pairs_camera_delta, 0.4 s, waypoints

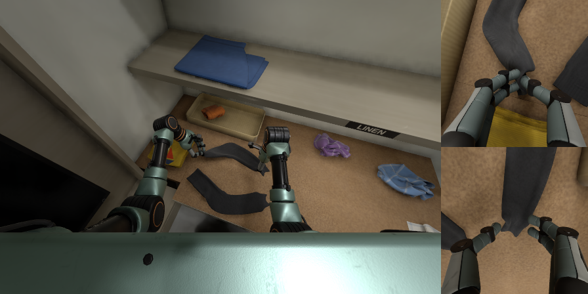R 189 75 778, -1 47 88, 40 -81 44, 44, tips 0 -31 145, 12 30 146, -12 30 146. L -93 12 812, 49 40 77, -17 91 -37, 0, tips 0 18 144, 12 1 145, -12 3 144. Base. Head 0 58. Camera 1557, 0 -53 -85

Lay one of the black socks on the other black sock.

R: position x=-1 y=+2 z=+8 rotation rx=-0.1 ry=+0.1 rz=+1.1 grip=-3 thumb thumb_x=+0 thumb_y=+4 thumb_z=+0 index index_x=+0 index_y=-2 index_z=+0 middle middle_x=+0 middle_y=-2 middle_z=+0 | L: position x=+0 y=+0 z=+0 thumb thumb_x=+0 thumb_y=-20 thumb_z=-10 index index_x=+0 index_y=+14 index_z=-9 middle middle_x=+0 middle_y=+14 middle_z=-9 | base forward=+0 left=+0 turn_left=+0.0
